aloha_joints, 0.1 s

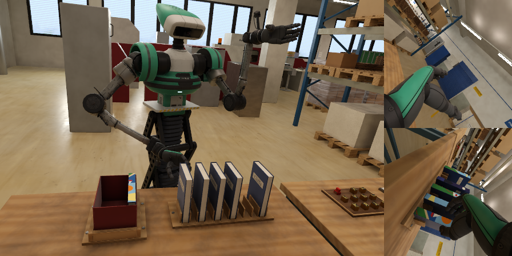R joints -2 53 -54 109 -75 -40 40, 413 -197 111, 88 -39 -29, 42 91 6, 41, tips 15 19 124, 21 75 126, 4 74 125, -12 75 122, -27 77 109. L joints 50 1 1 128 6 -80 90, 504 178 747, 74 -66 12, -66 -75 -8, 96, tips 15 12 123, 21 -106 124, 4 -106 125, -13 -107 122, -28 -104 102. Torso joints 432. Base. Camera 1193 -705 662, -77 55 -33, 55 83 9
[0.878, 0.012, 0.021, 2.236, 0.106, -1.395, 1.567, 1.00, 0.015, 0.012, 0.123, 0.021, -0.106, 0.124, 0.004, -0.106, 0.125, -0.013, -0.107, 0.122, -0.028, -0.104, 0.102, -0.030, 0.918, -0.951, 1.899, -1.308, -0.701, 0.693, 0.43, 0.015, 0.019, 0.124, 0.021, 0.075, 0.126, 0.004, 0.074, 0.125, -0.012, 0.075, 0.122, -0.027, 0.077, 0.109, 0.432, 0.000, 0.000, 0.000]

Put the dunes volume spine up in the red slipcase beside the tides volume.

[0.879, 0.012, 0.022, 2.236, 0.107, -1.396, 1.567, 1.00, 0.015, 0.012, 0.123, 0.021, -0.106, 0.124, 0.004, -0.106, 0.125, -0.013, -0.107, 0.122, -0.028, -0.104, 0.102, 0.013, 0.952, -0.969, 1.874, -1.323, -0.605, 0.621, 0.42, 0.015, 0.018, 0.124, 0.021, 0.075, 0.126, 0.004, 0.074, 0.125, -0.012, 0.075, 0.122, -0.028, 0.077, 0.109, 0.432, 0.000, 0.000, 0.000]
